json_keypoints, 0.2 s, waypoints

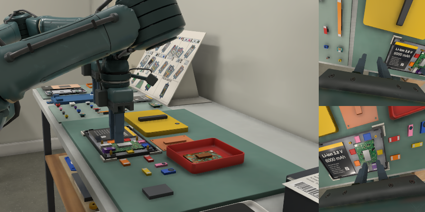R 377 15 52, 0 0 -100, -1 -100 0, 25. L 399 241 84, 0 0 -100, 0 -100 0, 32. Base. Camera 118 -780 341, 41 88 -25, 91 -42 2
{"right": {"points": [376.9, 15.4, 172.2, 377.5, 38.0, 52.2, 377.3, -7.4, 52.3]}, "left": {"points": [399.0, 241.5, 204.0, 399.0, 215.0, 84.1, 398.9, 267.0, 83.9]}, "base": [0.0, 0.0, 0.000]}

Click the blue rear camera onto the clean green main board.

{"right": {"points": [408.3, -79.5, 174.2, 408.0, -56.6, 54.2, 408.0, -102.0, 54.1]}, "left": {"points": [399.5, 242.1, 204.0, 399.0, 214.6, 84.3, 399.0, 266.6, 83.7]}, "base": [-0.1, -0.1, 0.000]}
